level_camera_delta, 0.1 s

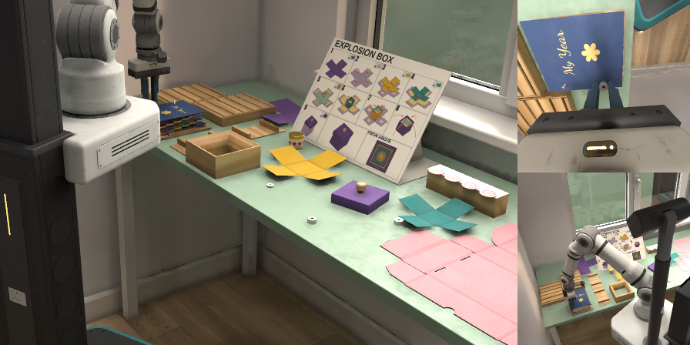R -294 663 2027, 0 100 0, -80 0 -60, 16. Base. Camera 713, 1 40 92, 100 -3 0

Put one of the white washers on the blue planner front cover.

R501505499500500500484 B500500500
